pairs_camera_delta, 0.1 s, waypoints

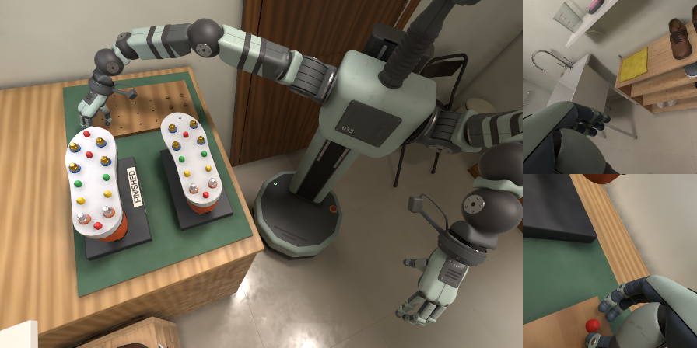R -498 -151 819, -15 52 84, -66 58 -48, 24, tips 13 21 104, 20 58 105, 5 58 105, -9 34 55. L 272 214 496, -15 51 84, 38 -76 53, 81, tips 13 10 103, 18 -89 104, 3 -89 105, -11 -90 102. Base. Camera 737, 15 -52 -84

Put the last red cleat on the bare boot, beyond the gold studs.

R: position x=-1 y=+2 z=+4 rotation rx=+0.0 ry=-0.2 rz=+0.2 grip=+1 thumb thumb_x=+0 thumb_y=+0 thumb_z=+0 index index_x=+0 index_y=+0 index_z=+0 middle middle_x=+0 middle_y=+0 middle_z=+0 ring ring_x=+0 ring_y=+0 ring_z=+0 | L: position x=+0 y=-1 z=+0 rotation rx=+0.0 ry=+0.0 rz=+0.0 | base forward=+0 left=+0 turn_left=+0.0
